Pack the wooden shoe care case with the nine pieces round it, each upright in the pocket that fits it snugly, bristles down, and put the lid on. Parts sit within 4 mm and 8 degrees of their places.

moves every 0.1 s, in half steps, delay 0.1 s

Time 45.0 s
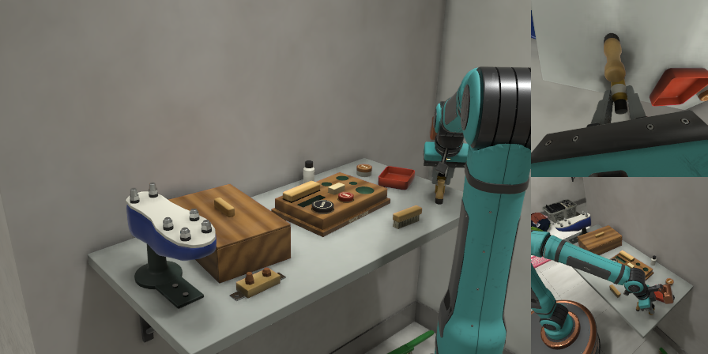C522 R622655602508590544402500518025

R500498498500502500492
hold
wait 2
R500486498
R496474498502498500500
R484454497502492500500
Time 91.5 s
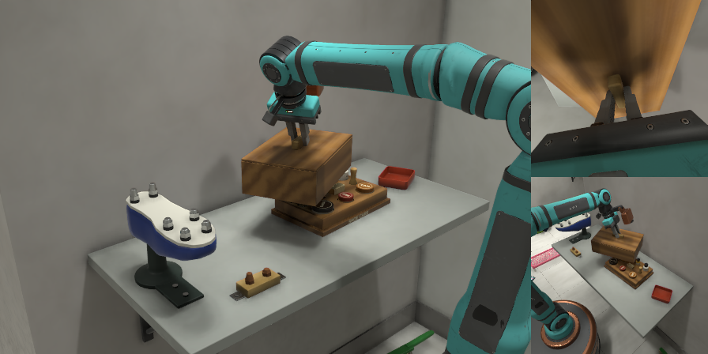C522 R525611565518590538410500544017

R595516564502546498500
R583530556500540500500
R566548545500532500500
R541558526500520498500
R521558511
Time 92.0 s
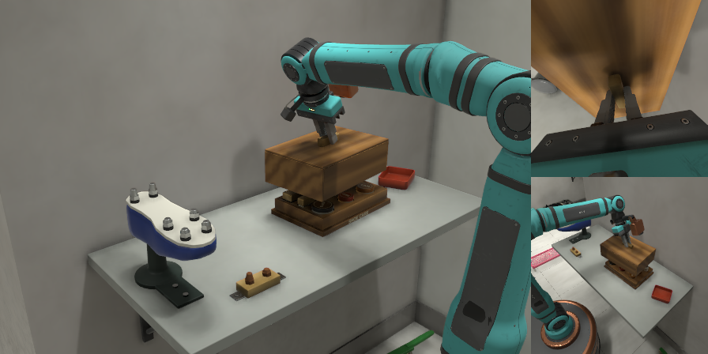C522 R543616577530590531428500570017

R508546502
R502534498
R502518498
hold
hold
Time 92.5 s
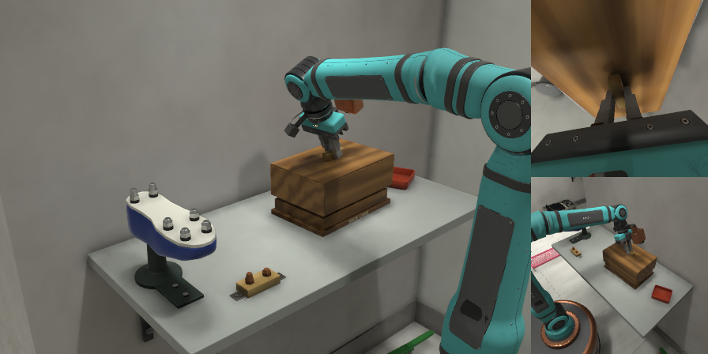C522 R545626579532590530431500573017

R500498500
hold
hold
hold
R500502498
R500506498
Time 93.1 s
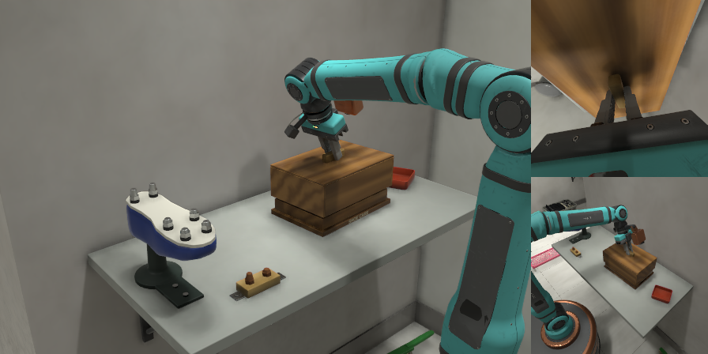C522 R545627579532590530431500573017

R500514498
R500516498
R502522498
R502526498
R502530498500500502500
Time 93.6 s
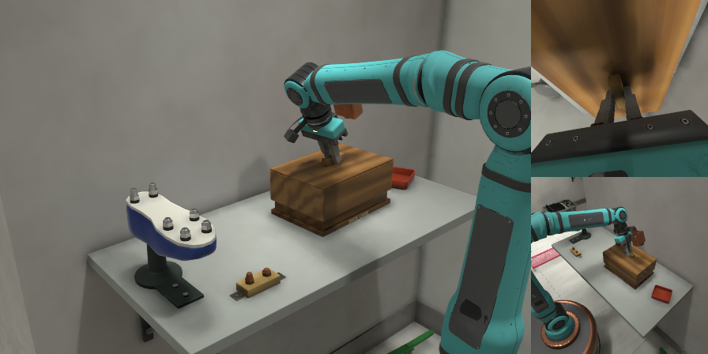C522 R545630579532590530431500573017

R500528498
R500518498
hold
hold
hold
